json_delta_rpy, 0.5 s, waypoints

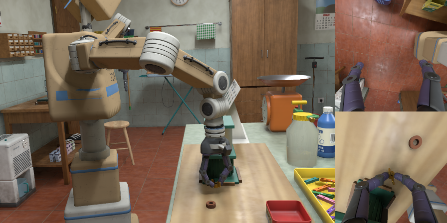R 395 -419 51, 0 0 -100, -99 -14 0, 11, tips 0 -13 146, 0 14 146. L 166 714 232, 0 0 -100, 0 -100 0, 126, tips 0 75 146, 0 -74 147. Base. Camera 117 -1365 470, 14 97 -19, 99 -15 -5

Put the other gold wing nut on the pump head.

{"right": {"position": {"x": 13.5, "y": 25.8, "z": 164.1}, "rotation": {"roll": -0.1, "pitch": 0.2, "yaw": 8.3}, "grip": 0.00, "thumb": {"thumb_x": 0.0, "thumb_y": 8.2, "thumb_z": -3.3}, "index": {"index_x": 0.0, "index_y": -11.5, "index_z": -4.3}}, "base": {"forward": 0.0, "left": -0.1, "turn_left": 0.0}}
